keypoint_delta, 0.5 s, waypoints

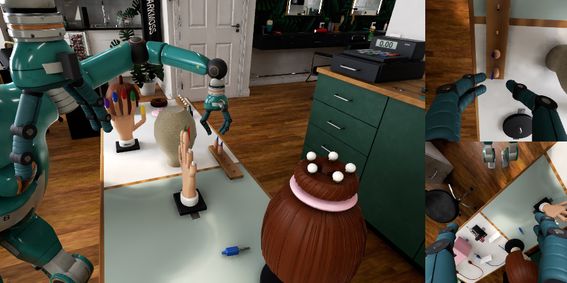R -213 192 349, 0 100 0, 32 0 95, 126, tips 0 -75 146, 12 74 147, -12 74 147. L 20 444 919, 1 100 -1, -94 0 -33, 33, tips 0 26 145, 12 -25 146, -12 -24 146. Camera 533, 1 47 88, 100 -2 0

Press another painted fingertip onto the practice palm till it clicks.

R500500500 L499544499512500504489500496t500492498i500506498m500505498
